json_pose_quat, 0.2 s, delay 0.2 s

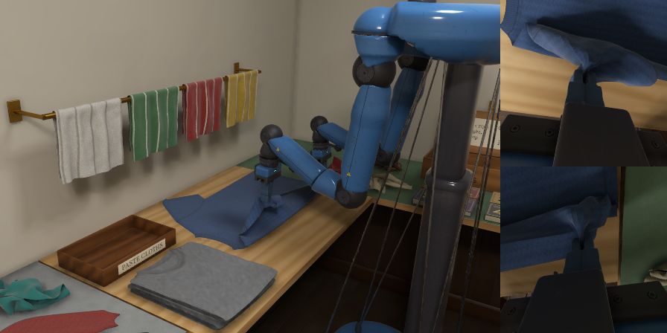R 413 -293 69, -16 0 -99, 0 -100 0, 3. L 421 181 133, 6 0 -100, -1 -100 0, 4. Base. Camera -316 1478 769, 50 -80 -33, -85 -53 2
{"right": {"position": [0.413, -0.293, 0.069], "rotation": [0.000, 0.997, 0.000, -0.079], "gripper": 0.003}, "left": {"position": [0.421, 0.181, 0.133], "rotation": [0.001, -1.000, 0.003, -0.029], "gripper": 0.004}, "base": [0.000, 0.000, 0.000]}

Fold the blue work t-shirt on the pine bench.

{"right": {"position": [0.390, -0.293, 0.078], "rotation": [0.000, 0.999, -0.001, -0.037], "gripper": 0.000}, "left": {"position": [0.386, 0.181, 0.156], "rotation": [0.002, -0.998, 0.000, -0.067], "gripper": 0.002}}
